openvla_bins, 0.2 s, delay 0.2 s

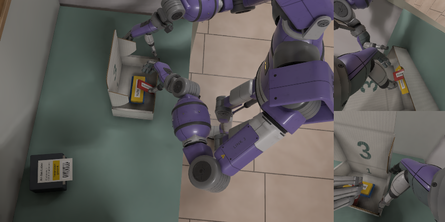R -103 -221 1412, -10 72 69, -99 -15 1, 96, tips 15 -12 123, 21 103 125, 4 106 125, -13 107 122. L -60 -110 1370, -64 28 72, 7 95 -30, 57, tips 15 -11 124, 21 -83 125, 4 -83 126, -13 -84 121. Base. Camera 1354, 6 -34 -94

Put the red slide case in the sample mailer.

128 128 128 128 128 128 255 128 128 128 128 128 128 128 128 128 128 128 128 128 129 129 127 128 131 151 128 128 128 128 128 128 128 128 128 128 128 128 128 128 128
